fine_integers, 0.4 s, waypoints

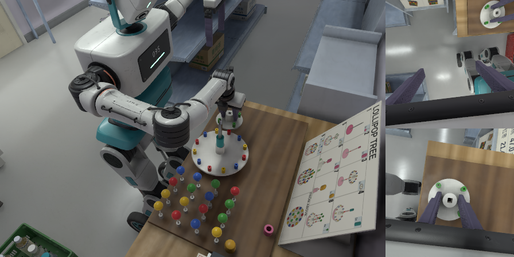R 390 86 38, 2 34 -94, 100 -6 0, 42. L 250 299 258, 0 0 -100, 0 -100 0, 128. Base. Camera 612 -690 823, -31 61 -73, 92 40 -6
39011,8577,3780,-20890,-19760,-3691,4176,25025,29935,25847,31413,6,2,12800,0,0,0

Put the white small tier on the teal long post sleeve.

39018,8566,3805,-20894,-19757,-3692,2276,25021,29933,25846,31411,13,-2,12800,-21,0,0
